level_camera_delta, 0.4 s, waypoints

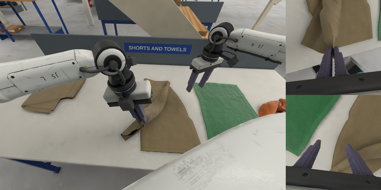R 269 420 425, 0 100 0, -91 0 -41, 70. L -4 382 215, 26 96 -3, 96 -26 -9, 7. Base. Head -26 49. Camera 1365, 0 75 66, 100 0 0

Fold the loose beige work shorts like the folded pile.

R503499498500501500500 L478500497500493500501 B500500463 E500500
